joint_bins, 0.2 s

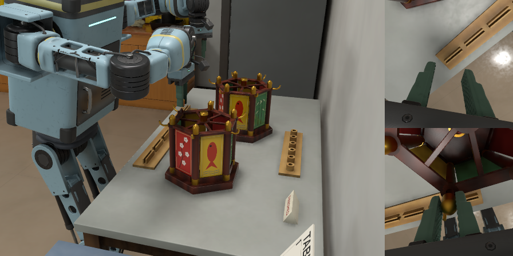R joints 91 12 -83 104 83 -97 94, 367 12 232, 0 0 -100, -5 -100 0, 19. L joints 99 89 -81 130 95 -96 -13, 301 409 284, 1 0 -100, -81 -59 -1, 36. Torso joints 509. Base. Camera 765 -1131 690, -27 87 -42, 95 30 0

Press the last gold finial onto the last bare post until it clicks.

125 129 126 128 125 130 127 0 128 128 128 128 128 128 128 83 128 128 128 128
